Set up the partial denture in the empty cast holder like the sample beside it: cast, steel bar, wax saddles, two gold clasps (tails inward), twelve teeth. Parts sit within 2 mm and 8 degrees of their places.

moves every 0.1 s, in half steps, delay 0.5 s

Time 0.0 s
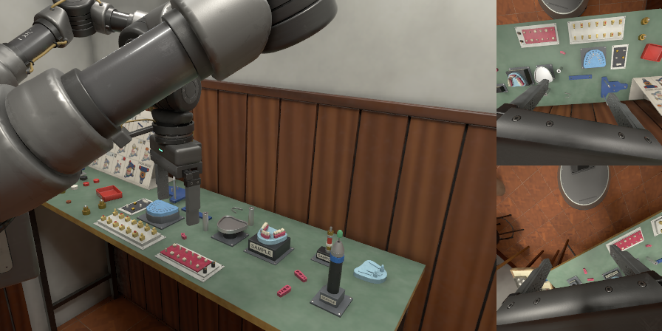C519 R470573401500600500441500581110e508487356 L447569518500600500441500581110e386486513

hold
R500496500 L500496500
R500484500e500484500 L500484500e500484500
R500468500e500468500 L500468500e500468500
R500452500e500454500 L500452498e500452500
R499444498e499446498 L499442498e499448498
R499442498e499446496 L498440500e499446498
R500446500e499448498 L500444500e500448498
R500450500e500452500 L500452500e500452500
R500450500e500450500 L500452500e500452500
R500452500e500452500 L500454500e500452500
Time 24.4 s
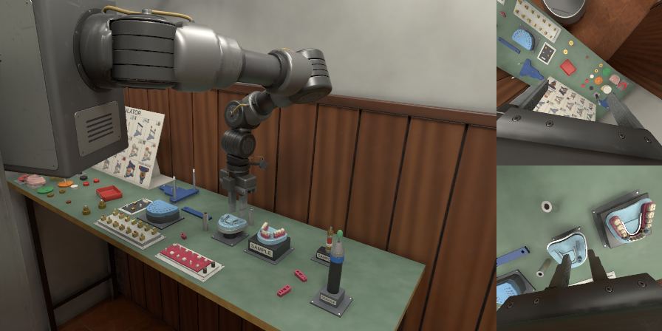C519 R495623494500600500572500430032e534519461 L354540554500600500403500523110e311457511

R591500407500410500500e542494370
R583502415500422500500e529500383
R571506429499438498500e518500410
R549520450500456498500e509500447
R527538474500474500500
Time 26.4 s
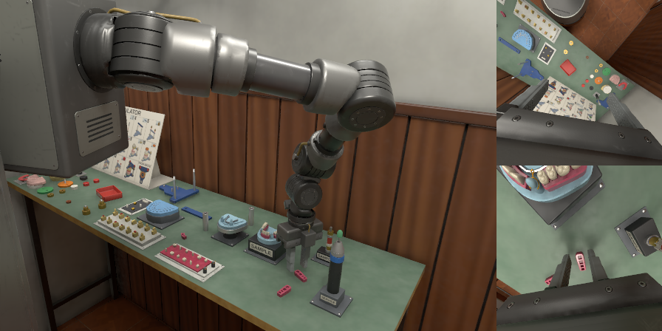C519 R535640454500600500588500548032e552523418 L354540554500600500403500523110e311457511

R500514502500500500480
R498506500
hold
hold
hold
hold
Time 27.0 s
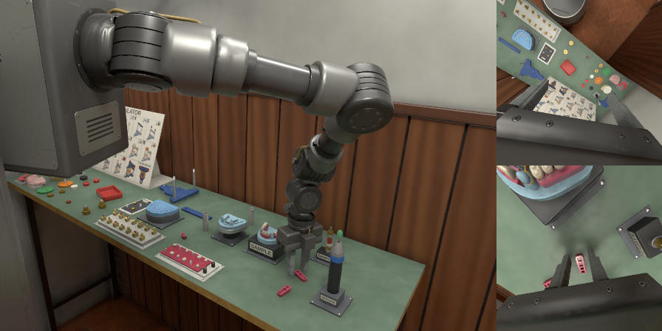C519 R535643454500600500588500548032e552524419 L354540554500600500403500523110e311457511

R500498500500500500495
R500484500
R500466500
R500436500
R497414503500502500500
R486410517500514500500
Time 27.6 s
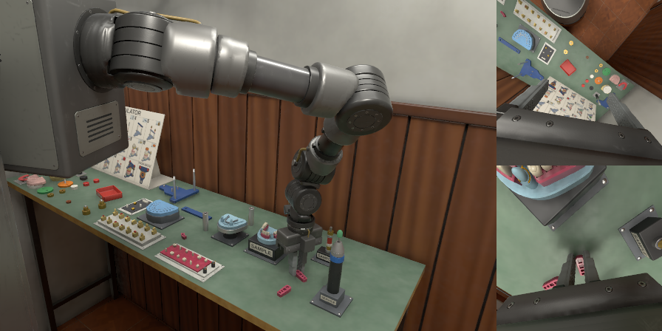C519 R535644454500600500588500548015e552525419 L354540554500600500403500523110e311457511

R471426534498530500500
R449454564498554500500
R431480588498574500500e480506598
R417496603500590500500e466516623
R412500608500598500500
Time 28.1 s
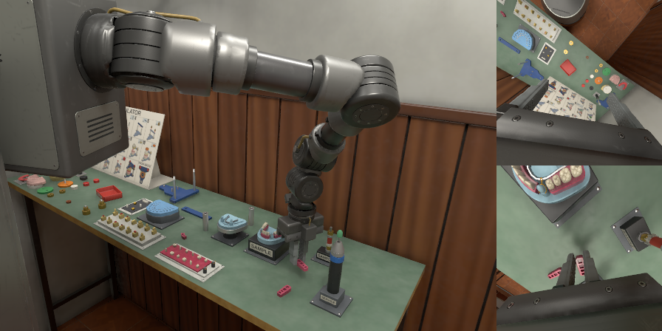C519 R535633454500600501588500547015e553519414 L354540554500600500403500523110e311457511

R410500608500604500500
R408500605500604500500
R416498599500594500500
R427500587500578500500
R450500562500554500500
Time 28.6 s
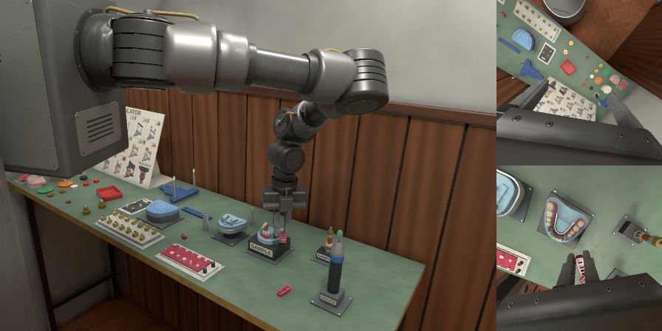C519 R523623470500600500600500503015e551518429 L354540554500600500403500523110e311457511

R468502537502534500500
R486506515
R497512503
R500512498500500500500
hold
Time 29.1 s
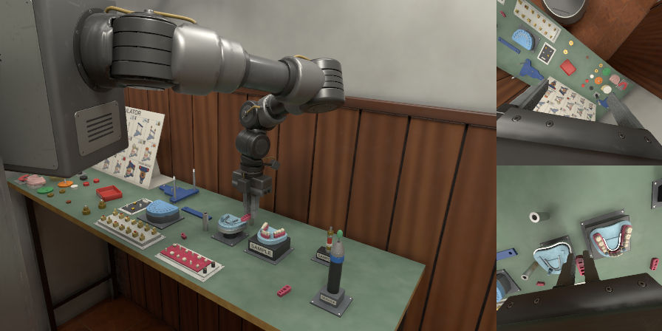C519 R503623494500600500574500432015e538524454 L354540554500600500403500523110e311457511

hold
hold
hold
hold
hold
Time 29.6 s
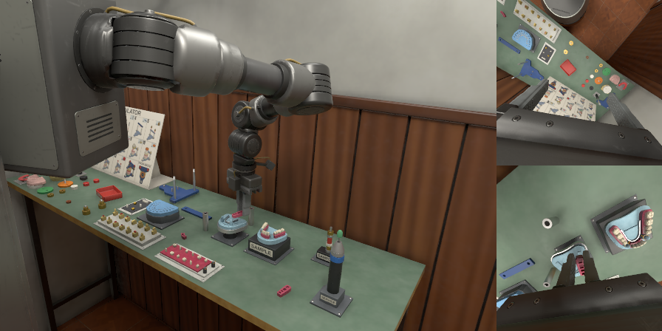C519 R499625499500600500562500422015e534526459 L354540554500600500403500523110e311457511

R504510501
R503522503
R502526500500502500500
R500520500e495506505
R500514500
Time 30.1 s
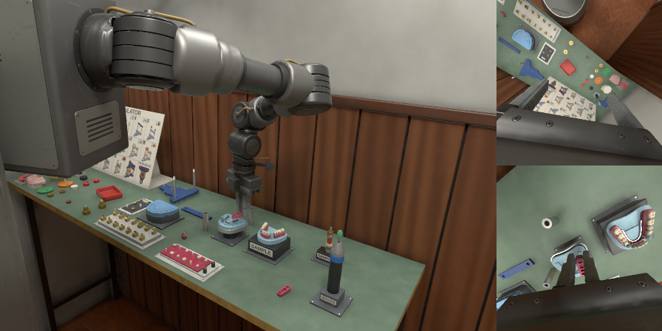C519 R499625499500600500563500422015e534526459 L354540554500600500403500523110e311457511

R500508500
hold
R500502500
R500502500
hold
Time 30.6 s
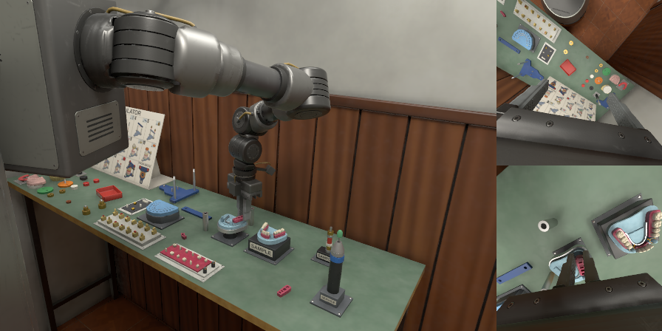C519 R499629499500600500562500421015e533528459 L354540554500600500403500523110e311457511

hold
R500500500500500500510
R500500500500500500507
hold
hold
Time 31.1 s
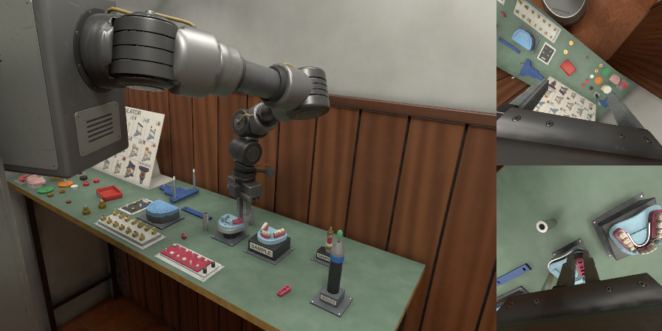C519 R499630499500600500562500421015e533528460 L354540554500600500403500523110e311457511

R500492500
R500476500
R500466500500500500503
R498468500
R490478498500512500500
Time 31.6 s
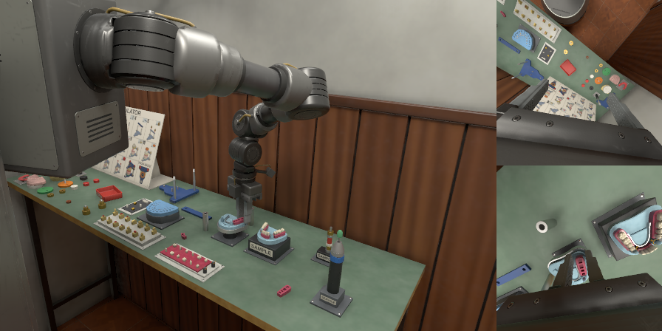C519 R499630499500600500562500421022e533529460 L354540554500600500403500523110e311457511

R474488496500530500500
R452496494500558500500
R425500494500586500500
R403502491500606500500
R387500491500618500500e443532548
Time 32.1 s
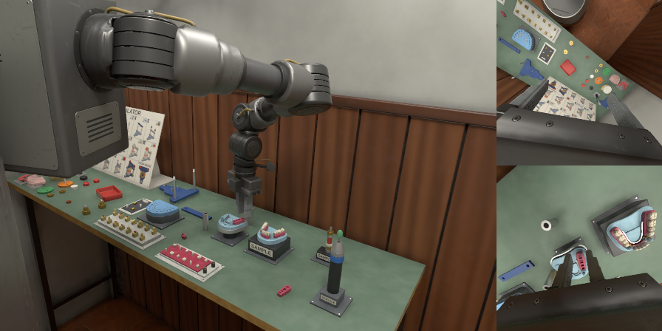C519 R499625499500600500562500421025e534526459 L354540554500600500403500523110e311457511

R383500490500620500500e435522556
R383500490500620502500e427504564
R393510490498616501500e422490567
R407526492498608501500e425500556
R427546494500588500500e436528534
